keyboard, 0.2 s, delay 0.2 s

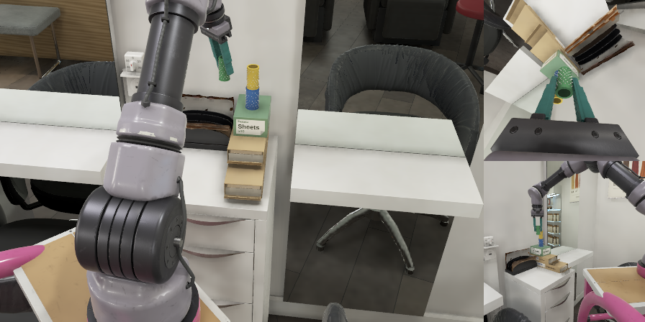R -40 590 1275, 20 97 16, -61 0 79, 29. Camera 875, 0 57 82, 100 -1 0

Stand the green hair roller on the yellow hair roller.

> d25 r14 w14 x10
